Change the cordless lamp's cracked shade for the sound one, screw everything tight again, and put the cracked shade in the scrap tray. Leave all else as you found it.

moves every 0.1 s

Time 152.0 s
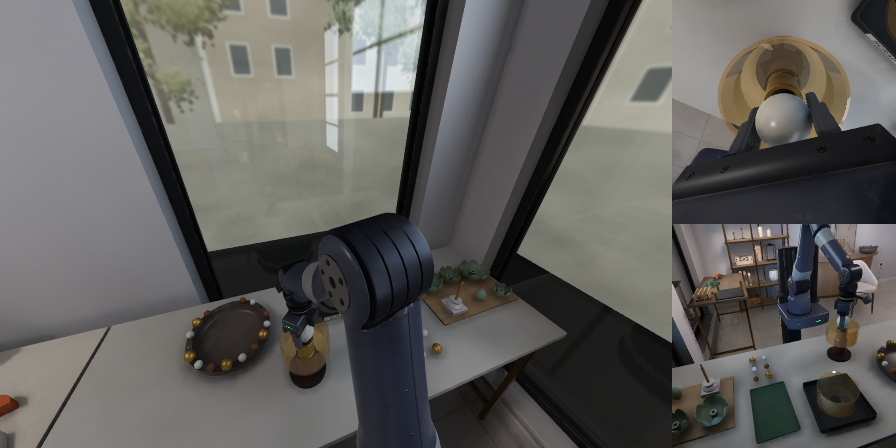C530 R473652352501600500539500592055e507538297

hold
hold
hold
hold
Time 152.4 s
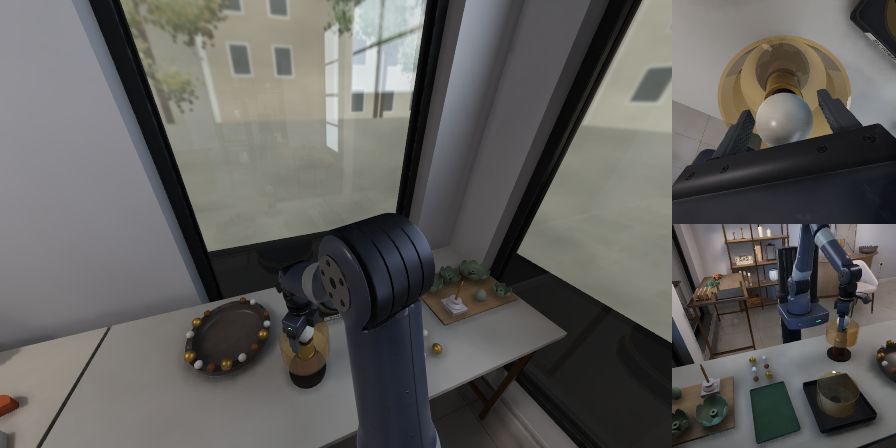C530 R473652352501600501540499592080e508537297

hold
R501497500
R501489500
R501478500
R501467500
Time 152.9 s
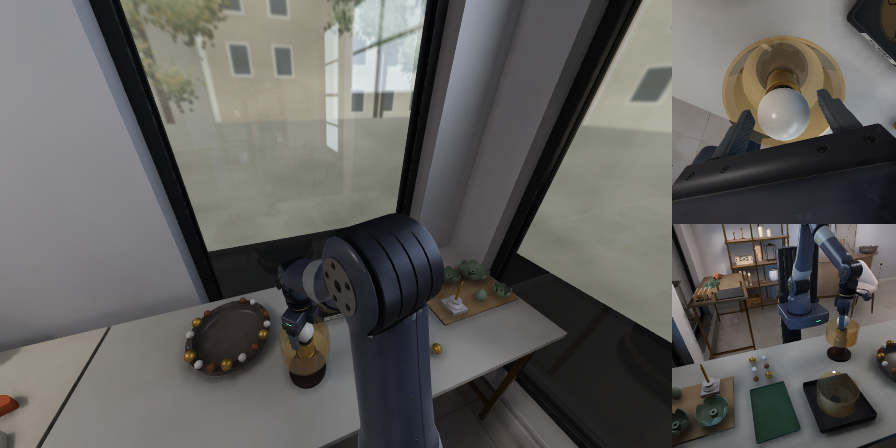C530 R473647352501600501540499592080e509536294

R501460499
R503457496
R505459492
R510466484
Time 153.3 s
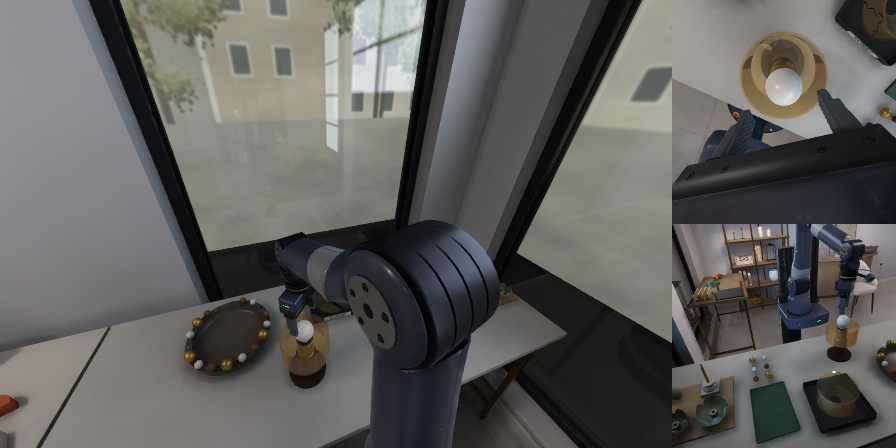C530 R474629350501600501540499592080e515533284

R514473478
R514483479
R511492484
R506497492
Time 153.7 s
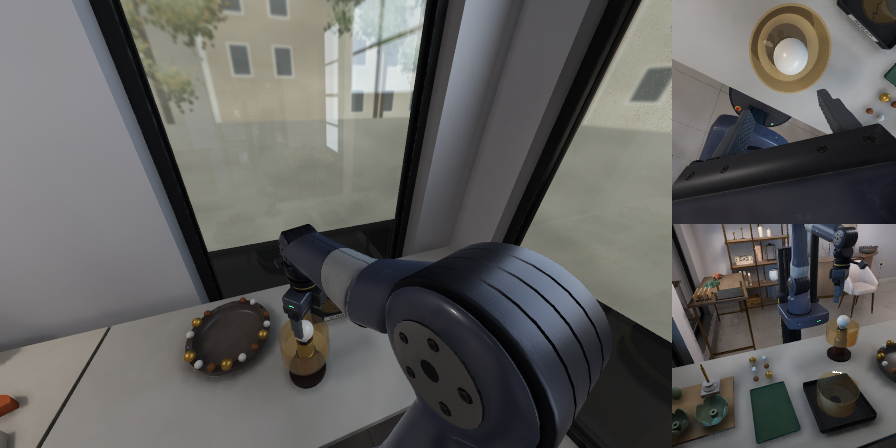C529 R480621342501600501540499592080e522532274

hold
R500500500
hold
hold
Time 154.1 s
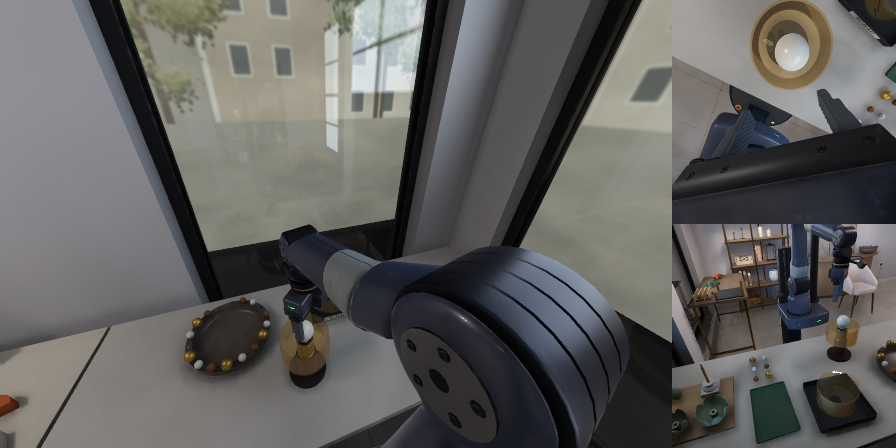C530 R480621341501600501540499592080e522532273

hold
hold
hold
hold
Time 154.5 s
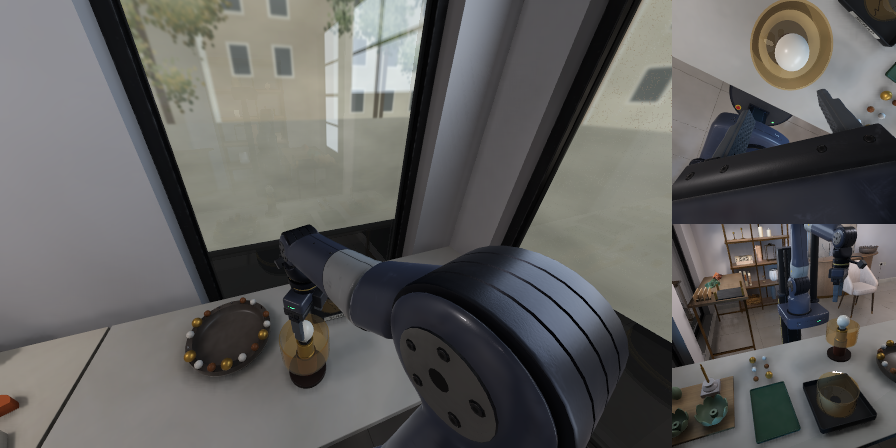C530 R480621341501600501540499592080e522532273

hold
hold
hold
hold
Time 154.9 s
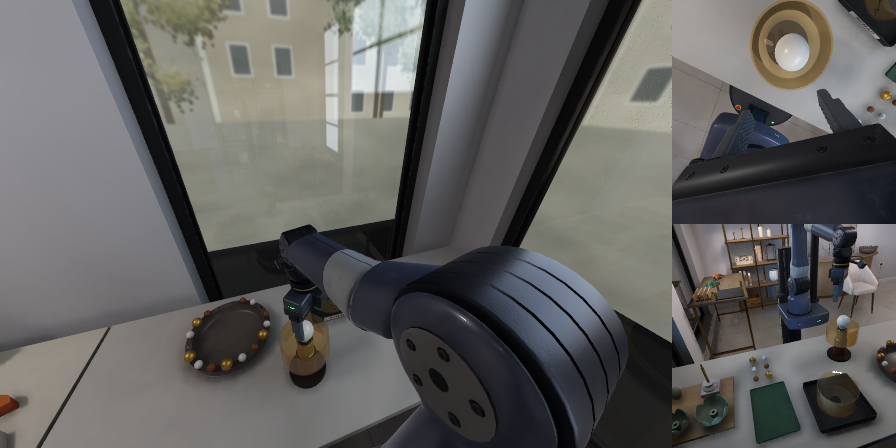C530 R480621341501600501540499592080e522532273

done
